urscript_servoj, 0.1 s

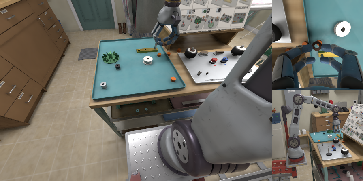R joints 4 8 108 0 64 -93, 767 -34 73, 0 0 -100, 3 100 0, 20, tips 18 -19 131, 18 17 131, -18 14 130, -18 -14 130. Torso joints 156. Base. Camera 318 179 317, 57 -9 -81, -16 -99 0
servoj([0.0758, 0.1332, 1.8854, 0.0031, 1.1221, -1.6218])
rq_move(215)
set_thumb([0.018, -0.019, 0.131])
set_index([0.018, 0.017, 0.131])
set_middle([-0.018, 0.014, 0.130])
set_ring([-0.018, -0.014, 0.130])
set_torso([0.156])
set_base([0.000, 0.000, 0.0000])

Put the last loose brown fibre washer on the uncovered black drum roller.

servoj([0.1930, 0.0996, 1.9100, 0.0028, 1.1399, -1.7298])
rq_move(222)
set_thumb([0.018, -0.018, 0.130])
set_index([0.018, 0.015, 0.130])
set_base([0.000, 0.000, 0.0001])
